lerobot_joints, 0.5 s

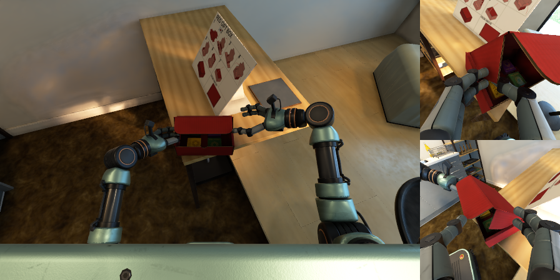R joints 11 13 101 70 -81 38, 535 -108 1011, 31 83 -46, 91 -40 -12, 82, tips 0 -50 145, 12 49 147, -12 49 147. L joints -8 4 109 43 -52 61, 540 133 931, 71 -51 -48, -46 -86 24, 2, tips 0 9 145, 12 -10 147, -12 -10 147. Torso joints 784. Base. Head 0 57. Camera 122 -1 1532, 54 0 -84, 0 -100 0
{"right_j1.pos": 10.6, "right_j2.pos": 13.0, "right_j3.pos": 101.1, "right_j4.pos": 69.7, "right_j5.pos": -81.1, "right_j6.pos": 37.6, "right_grip.pos": 65, "right_thumb_x.pos": 0.0, "right_thumb_y.pos": -50.5, "right_thumb_z.pos": 145.2, "right_index_x.pos": 11.5, "right_index_y.pos": 49.1, "right_index_z.pos": 146.9, "right_middle_x.pos": -11.5, "right_middle_y.pos": 49.0, "right_middle_z.pos": 146.8, "left_j1.pos": -7.8, "left_j2.pos": 3.7, "left_j3.pos": 108.9, "left_j4.pos": 43.1, "left_j5.pos": -51.9, "left_j6.pos": 60.7, "left_grip.pos": 2, "left_thumb_x.pos": 0.0, "left_thumb_y.pos": 9.4, "left_thumb_z.pos": 145.1, "left_index_x.pos": 11.5, "left_index_y.pos": -10.1, "left_index_z.pos": 147.0, "left_middle_x.pos": -11.5, "left_middle_y.pos": -9.6, "left_middle_z.pos": 146.6, "t1.pos": 783.6, "forward.pos": 0.0, "left.pos": 0.0, "turn_left.pos": 0.0, "pan.pos": 0.0, "tilt.pos": 57.2}

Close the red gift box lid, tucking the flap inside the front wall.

{"right_j1.pos": 36.0, "right_j2.pos": -2.6, "right_j3.pos": 68.4, "right_j4.pos": 58.9, "right_j5.pos": -106.4, "right_j6.pos": 30.3, "right_grip.pos": 65, "right_thumb_x.pos": 0.0, "right_thumb_y.pos": -50.5, "right_thumb_z.pos": 145.2, "right_index_x.pos": 11.5, "right_index_y.pos": 49.2, "right_index_z.pos": 147.1, "right_middle_x.pos": -11.5, "right_middle_y.pos": 49.3, "right_middle_z.pos": 146.8, "left_j1.pos": -7.8, "left_j2.pos": 3.8, "left_j3.pos": 108.9, "left_j4.pos": 43.5, "left_j5.pos": -52.0, "left_j6.pos": 60.4, "left_grip.pos": 0, "left_thumb_x.pos": 0.0, "left_thumb_y.pos": 1.7, "left_thumb_z.pos": 141.8, "left_index_x.pos": 11.5, "left_index_y.pos": 0.4, "left_index_z.pos": 142.7, "left_middle_x.pos": -11.5, "left_middle_y.pos": -6.7, "left_middle_z.pos": 145.6, "t1.pos": 783.5, "forward.pos": 0.1, "left.pos": -0.1, "turn_left.pos": 0.0, "pan.pos": -0.1, "tilt.pos": 57.2}
